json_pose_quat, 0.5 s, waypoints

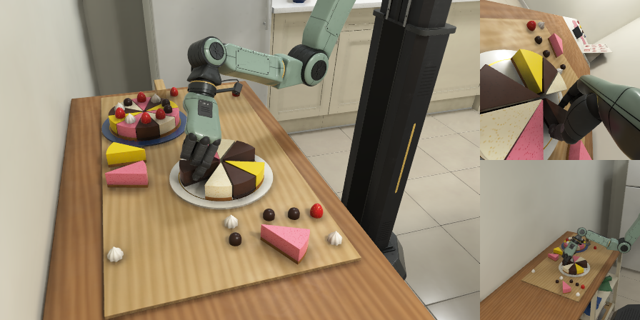R 625 289 51, 34 -1 -94, 3 100 0, 24, tips 20 26 148, 20 84 150, 8 52 80, -13 50 71. Base. Camera 753 1066 579, -25 -80 -55, -96 29 1
{"arm": {"position": [0.625, 0.289, 0.051], "rotation": [0.175, 0.013, 0.985, -0.002], "gripper": 0.024, "thumb": [0.020, 0.026, 0.148], "index": [0.020, 0.084, 0.150], "middle": [0.008, 0.052, 0.080], "ring": [-0.013, 0.050, 0.071]}, "base": [0.000, 0.000, 0.000]}

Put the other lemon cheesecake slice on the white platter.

{"arm": {"position": [0.653, 0.265, 0.103], "gripper": 0.035, "thumb": [0.020, 0.019, 0.148], "index": [0.020, 0.093, 0.150], "middle": [0.008, 0.053, 0.089], "ring": [-0.013, 0.048, 0.079]}, "base": [0.001, 0.000, 0.000]}
